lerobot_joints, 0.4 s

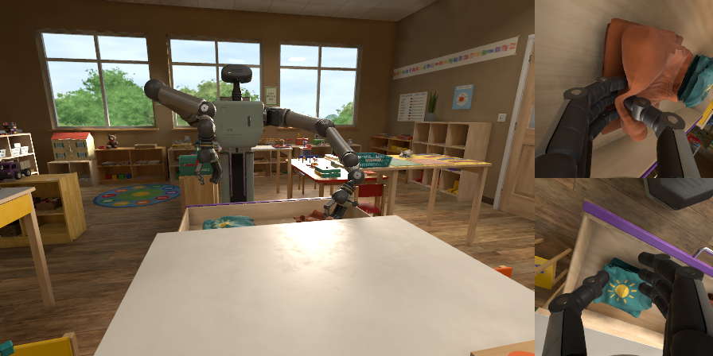R joints 115 31 -120 106 -69 16 42, 516 -172 884, -1 -2 -100, -51 86 -1, 37, tips 0 -28 145, 23 27 147, 0 27 147, -23 27 147. L joints 80 44 -121 49 -31 51 -140, 644 359 711, 13 -61 -78, 18 -76 62, 5, tips 0 9 143, 23 -6 144, 0 -14 148, -23 -7 144. Torso joints 652. Base. Camera 1694 -117 1167, -96 18 -23, 18 98 0
{"right_j1.pos": 115.1, "right_j2.pos": 31.2, "right_j3.pos": -120.1, "right_j4.pos": 106.4, "right_j5.pos": -69.2, "right_j6.pos": 15.8, "right_j7.pos": 41.8, "right_grip.pos": 30, "right_thumb_x.pos": 0.0, "right_thumb_y.pos": -28.3, "right_thumb_z.pos": 145.5, "right_index_x.pos": 23.0, "right_index_y.pos": 26.8, "right_index_z.pos": 146.9, "right_middle_x.pos": 0.0, "right_middle_y.pos": 26.8, "right_middle_z.pos": 146.9, "right_ring_x.pos": -23.0, "right_ring_y.pos": 26.7, "right_ring_z.pos": 146.8, "left_j1.pos": 80.0, "left_j2.pos": 44.2, "left_j3.pos": -120.6, "left_j4.pos": 48.8, "left_j5.pos": -31.1, "left_j6.pos": 51.0, "left_j7.pos": -140.2, "left_grip.pos": 4, "left_thumb_x.pos": 0.0, "left_thumb_y.pos": 8.8, "left_thumb_z.pos": 143.0, "left_index_x.pos": 23.0, "left_index_y.pos": -5.7, "left_index_z.pos": 144.5, "left_middle_x.pos": 0.0, "left_middle_y.pos": -14.0, "left_middle_z.pos": 147.6, "left_ring_x.pos": -23.0, "left_ring_y.pos": -6.5, "left_ring_z.pos": 144.2, "t1.pos": 652.4, "forward.pos": 0.0, "left.pos": 0.0, "turn_left.pos": 0.0}

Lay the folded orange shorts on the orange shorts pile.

{"right_j1.pos": 115.1, "right_j2.pos": 31.2, "right_j3.pos": -120.1, "right_j4.pos": 106.4, "right_j5.pos": -69.2, "right_j6.pos": 15.8, "right_j7.pos": 41.8, "right_grip.pos": 30, "right_thumb_x.pos": 0.0, "right_thumb_y.pos": -27.6, "right_thumb_z.pos": 145.4, "right_index_x.pos": 23.0, "right_index_y.pos": 27.4, "right_index_z.pos": 146.8, "right_middle_x.pos": 0.0, "right_middle_y.pos": 27.1, "right_middle_z.pos": 147.0, "right_ring_x.pos": -23.0, "right_ring_y.pos": 25.9, "right_ring_z.pos": 146.7, "left_j1.pos": 81.9, "left_j2.pos": 44.0, "left_j3.pos": -122.8, "left_j4.pos": 50.1, "left_j5.pos": -33.0, "left_j6.pos": 48.1, "left_j7.pos": -140.5, "left_grip.pos": 8, "left_thumb_x.pos": 0.0, "left_thumb_y.pos": 15.0, "left_thumb_z.pos": 144.7, "left_index_x.pos": 23.0, "left_index_y.pos": -13.9, "left_index_z.pos": 146.6, "left_middle_x.pos": 0.0, "left_middle_y.pos": -14.0, "left_middle_z.pos": 146.6, "left_ring_x.pos": -23.0, "left_ring_y.pos": -13.7, "left_ring_z.pos": 146.3, "t1.pos": 652.5, "forward.pos": 0.2, "left.pos": 0.0, "turn_left.pos": 0.0}
